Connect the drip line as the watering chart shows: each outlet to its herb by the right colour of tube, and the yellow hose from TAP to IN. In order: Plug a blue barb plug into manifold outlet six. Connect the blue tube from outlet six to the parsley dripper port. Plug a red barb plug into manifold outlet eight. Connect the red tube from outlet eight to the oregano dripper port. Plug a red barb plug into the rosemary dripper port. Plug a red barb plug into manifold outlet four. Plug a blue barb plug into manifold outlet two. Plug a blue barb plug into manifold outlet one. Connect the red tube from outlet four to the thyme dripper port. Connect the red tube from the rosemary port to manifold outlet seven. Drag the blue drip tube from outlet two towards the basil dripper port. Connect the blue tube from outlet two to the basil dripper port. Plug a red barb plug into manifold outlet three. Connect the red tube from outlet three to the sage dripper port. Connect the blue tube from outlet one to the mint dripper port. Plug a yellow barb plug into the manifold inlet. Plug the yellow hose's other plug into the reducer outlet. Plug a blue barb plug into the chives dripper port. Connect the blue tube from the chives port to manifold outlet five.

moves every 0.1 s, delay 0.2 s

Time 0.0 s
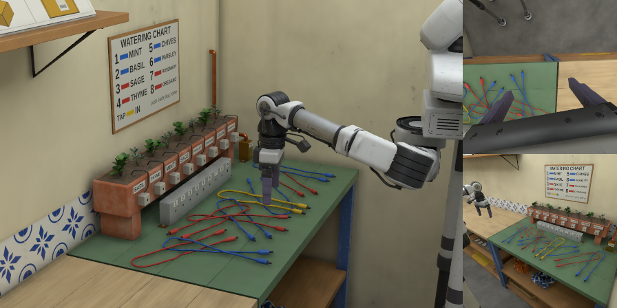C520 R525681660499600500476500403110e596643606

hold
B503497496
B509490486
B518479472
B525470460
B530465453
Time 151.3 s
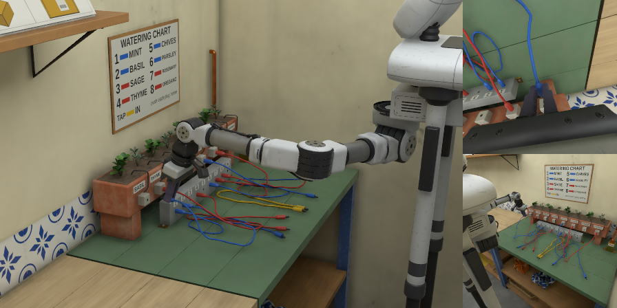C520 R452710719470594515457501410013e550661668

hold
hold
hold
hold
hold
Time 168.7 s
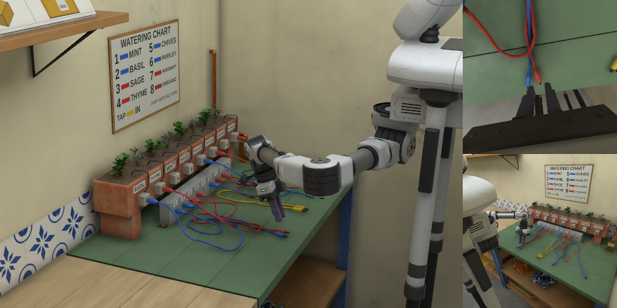C520 R539732736532594488535500594021e557670660

R501520499500498500500
R500519499
R500516499
R500512500
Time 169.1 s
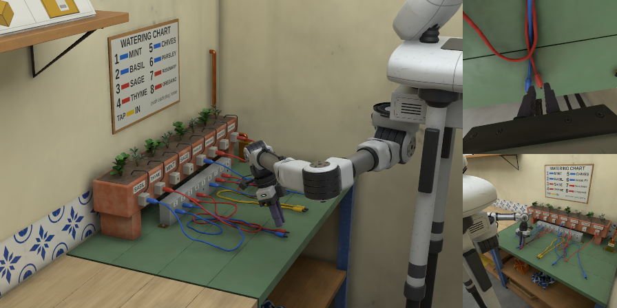C520 R539738735532594489533500594018e557674660

R500510499499500500483
hold
hold
hold
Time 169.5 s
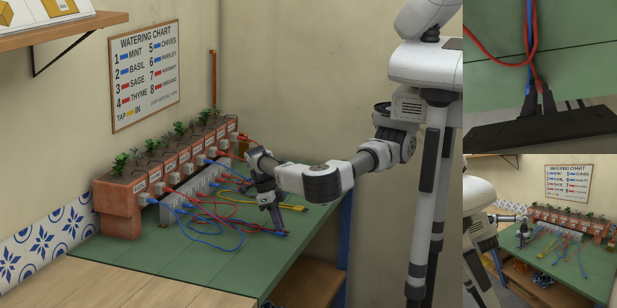C520 R539740736531594488533501594010e557675660

hold
hold
R499501500
hold
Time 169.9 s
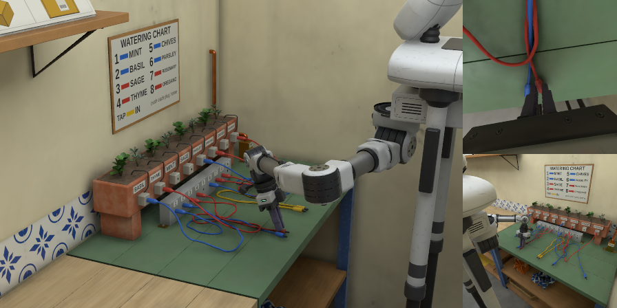C520 R539740736532594489533500594010e557675660

hold
hold
hold
R500500500
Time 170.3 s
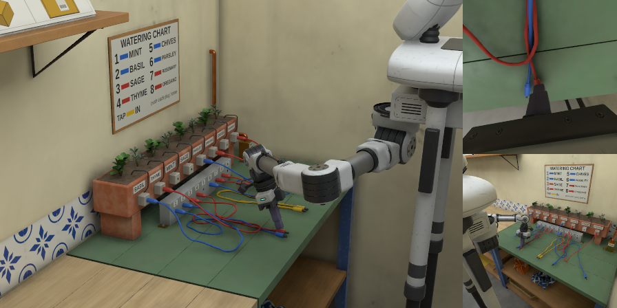C520 R539739736532594488533500594000e557675661

hold
hold
hold
R500501500500500500521
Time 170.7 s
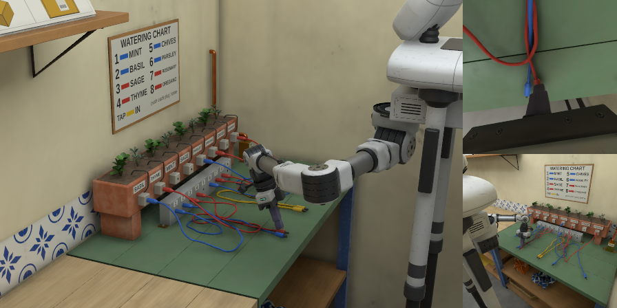C520 R539739736532594488533500594000e557674660

hold
hold
hold
hold
hold
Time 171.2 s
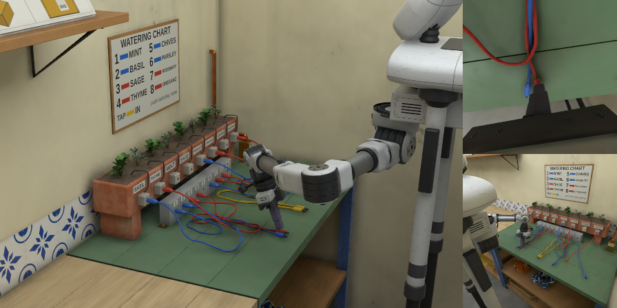C520 R539739736532594488533500594006e557674660

R500500500
R501495499
R502490498
R501484499
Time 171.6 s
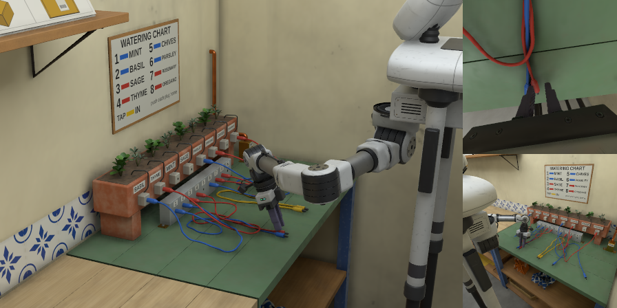C520 R539739736532594488533501594021e557674660

R500482500
R500487500
hold
hold
